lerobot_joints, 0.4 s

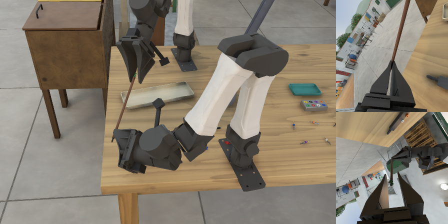R joints 52 3 105 12 84 14, 333 89 188, 45 73 -51, -73 63 26, 28. L joints -13 1 152 -35 39 99, 408 219 112, 71 -63 -30, -54 -23 -81, 6. Camera 452 842 708, -21 -73 -64, -97 25 4
{"right_j1.pos": 51.6, "right_j2.pos": 3.4, "right_j3.pos": 104.9, "right_j4.pos": 12.3, "right_j5.pos": 84.0, "right_j6.pos": 14.0, "right_grip.pos": 38, "left_j1.pos": -13.5, "left_j2.pos": 1.1, "left_j3.pos": 152.3, "left_j4.pos": -34.5, "left_j5.pos": 38.6, "left_j6.pos": 98.8, "left_grip.pos": 8}

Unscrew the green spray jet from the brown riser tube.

{"right_j1.pos": 47.1, "right_j2.pos": 2.8, "right_j3.pos": 108.4, "right_j4.pos": 9.9, "right_j5.pos": 80.4, "right_j6.pos": 56.0, "right_grip.pos": 38, "left_j1.pos": -13.5, "left_j2.pos": 1.1, "left_j3.pos": 152.3, "left_j4.pos": -34.5, "left_j5.pos": 38.6, "left_j6.pos": 98.8, "left_grip.pos": 0}
